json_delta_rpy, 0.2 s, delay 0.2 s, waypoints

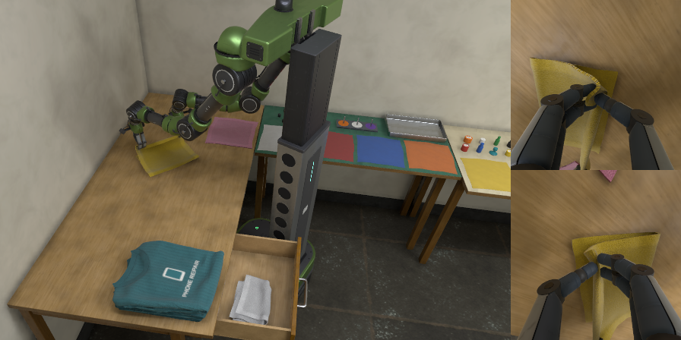R 587 -5 841, -13 5 -99, -92 36 14, 0, tips 0 -6 141, 12 10 146, -12 12 146. L 677 196 841, -13 5 -99, 92 -36 -14, 0, tips 0 5 141, 12 -7 145, -12 -5 144. Base. Camera -653 1281 2113, 39 -65 -65, -84 -55 5

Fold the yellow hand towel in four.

{"right": {"position": {"x": -0.8, "y": -2.3, "z": -25.8}, "rotation": {"roll": 0.0, "pitch": -0.3, "yaw": 0.0}, "thumb": {"thumb_x": 0.0, "thumb_y": 13.6, "thumb_z": -7.0}, "index": {"index_x": 0.0, "index_y": -15.9, "index_z": -7.5}, "middle": {"middle_x": 0.0, "middle_y": -16.7, "middle_z": -7.9}}, "left": {"position": {"x": 0.3, "y": 1.2, "z": -26.1}, "rotation": {"roll": 0.2, "pitch": -0.1, "yaw": -0.2}, "thumb": {"thumb_x": 0.0, "thumb_y": -14.1, "thumb_z": -7.4}, "index": {"index_x": 0.0, "index_y": 13.7, "index_z": -7.5}, "middle": {"middle_x": 0.0, "middle_y": 11.0, "middle_z": -5.5}}}
